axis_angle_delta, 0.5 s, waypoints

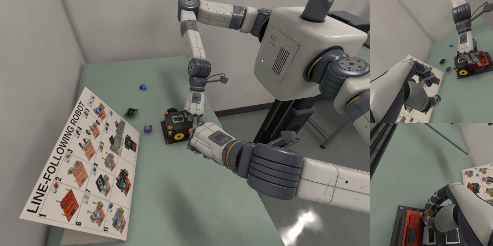R 438 49 85, -1 -1 -100, 36 93 -1, 10, tips 16 33 124, 24 58 125, 6 59 125, -10 42 56, -22 42 51. L 515 292 257, 13 -32 -94, -36 87 -34, 26, tips 15 -26 125, 24 -67 125, 7 -67 126, -10 -40 66, -21 -39 60. Base. Camera 646 549 657, -20 -65 -73, -97 25 4

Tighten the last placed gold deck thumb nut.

right position: 0.2 -0.1 0.0; rotation: 0.00 -0.01 -1.00 54.8; gripper: 0.0; thumb: 0.1 1.4 -0.5; index: -0.1 -0.7 -0.2; middle: -0.1 -0.8 -0.3; ring: 0.0 0.0 0.0; little: 0.1 0.0 0.0
left position: 0.0 0.0 0.0; gripper: 2.6; thumb: 0.0 0.0 0.0; index: 0.0 0.0 0.0; middle: 0.0 0.0 0.0; ring: 0.0 0.0 -0.1; little: 0.0 0.0 0.0
base: 0.0 0.0 0.0
